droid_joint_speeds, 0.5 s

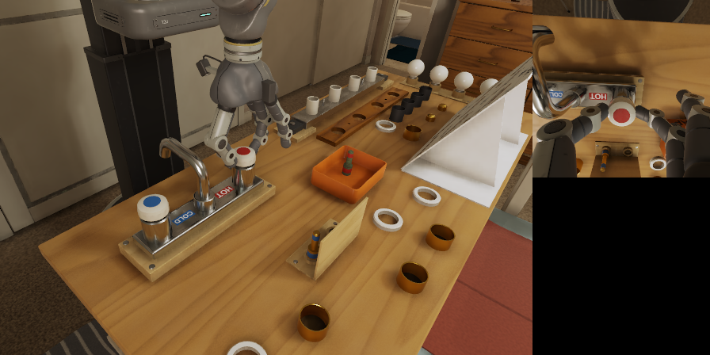R joints 68 67 72 110 -96 79 -80, 553 -148 108, 1 -1 -100, -3 100 -1, 37, tips 0 -31 174, 30 95 177, 0 30 176, -30 94 176. Torso joints 801. Base. Camera 956 -540 468, -53 61 -60, 73 68 4

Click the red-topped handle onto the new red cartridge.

[0.01, -0.03, 0.01, 0.01, 0.02, 0.00, -0.01, 0.85, 0.000, 0.000, 0.000, 0.000, 0.000, 0.000, 0.000, 0.000, 0.000, 0.000, 0.000, 0.000, -0.002, 0.000, 0.000, 0.000]
